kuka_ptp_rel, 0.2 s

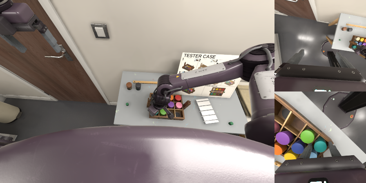R joints 82 30 -123 112 -57 -20 126, 332 -115 56, 0 0 -100, -66 75 0, 56. L joints -10 139 22 109 -77 47 129, 421 334 472, 0 0 -100, 0 -100 0, 110. Torso joints 887. Base. Head 0 62. Camera 120 1 728, 47 0 -88, 0 -100 0

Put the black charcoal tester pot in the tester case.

R: PTP_REL {A1 0.74, A2 0.33, A3 0.58, A4 1.04, A5 -1.01, A6 0.35, A7 0.76}
L: PTP_REL {A1 0.05, A2 -0.04, A3 -0.02, A4 0.05, A5 -0.01, A6 -0.02, A7 0.01}
